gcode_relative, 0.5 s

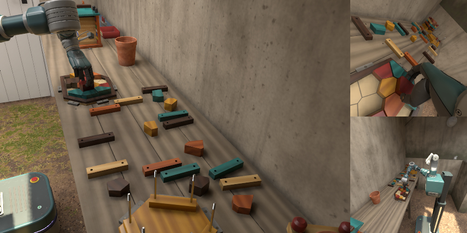R 436 -142 74, 0 0 -100, 23 -97 0, 38, tips 15 17 124, 24 71 126, 6 69 125, -10 43 56, -22 42 51. Base. Camera 204 -1328 625, 43 73 -52, 88 -48 5

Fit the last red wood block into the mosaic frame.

G91 G1 X0.8 Y-0.1 Z-10.8 A0.0 B0.0 C0.0 S23.5
